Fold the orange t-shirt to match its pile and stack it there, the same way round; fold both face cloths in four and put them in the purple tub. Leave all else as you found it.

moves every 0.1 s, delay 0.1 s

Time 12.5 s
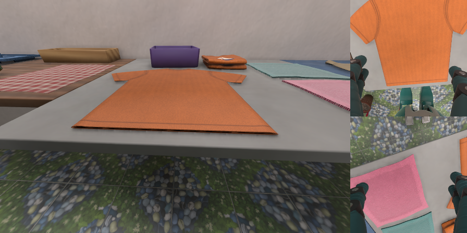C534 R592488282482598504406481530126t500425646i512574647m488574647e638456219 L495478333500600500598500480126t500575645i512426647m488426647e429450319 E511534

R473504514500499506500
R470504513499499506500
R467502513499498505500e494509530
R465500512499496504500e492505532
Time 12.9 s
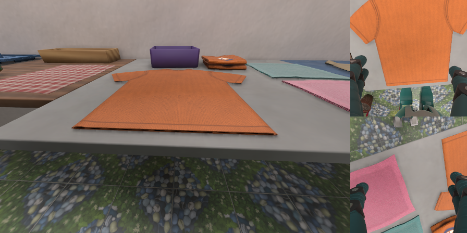C534 R580490288473596503408473529126t500425646i512574647m488574647e637464230 L495478333500600500598500480126t500575645i512426647m488426647e429450319 E511534

R463499511499496503500e489503535
R463498509499495501500e488499534
R463497507499495500500e485494535
R463497505499495499500e483489534
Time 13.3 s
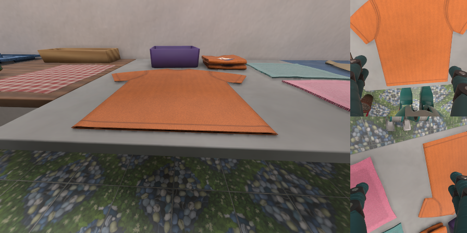C534 R564490293469595499407470524126t500425646i512574647m488574647e632464246 L495478333500600500598500480126t500575645i512426647m488426647e429450319 E511534

R464497503499495497500e482487533
R467495501500495496500e480485531
R470497500500495495500e480483528
R472497499500495494500e480479525
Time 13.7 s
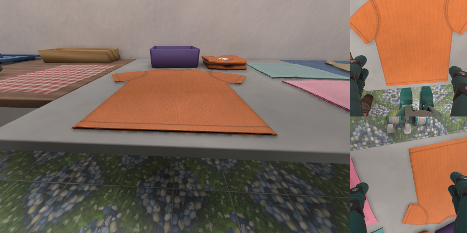C534 R548488294474596496405475517126t500425646i512574647m488574647e624459261 L495478333500600500598500480126t500575645i512426647m488426647e429450319 E511534

R475497497501496494500e480478521
R478498497502497494500e480479518
R481499497502497493500e480481517
R485499497501497493500e481480514
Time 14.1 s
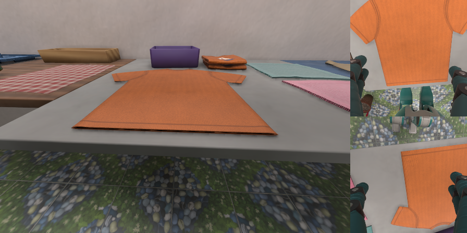C534 R537487293484599496402485510126t500425646i512574647m488574647e615450271 L495478333500600500598500480126t500575645i512426647m488426647e429450319 E511534

R488499497501498494500e484483511 L500500500
R490499497502499495500e486484507
R492500497502499495500e487485506
R495500499501499496500e490488504
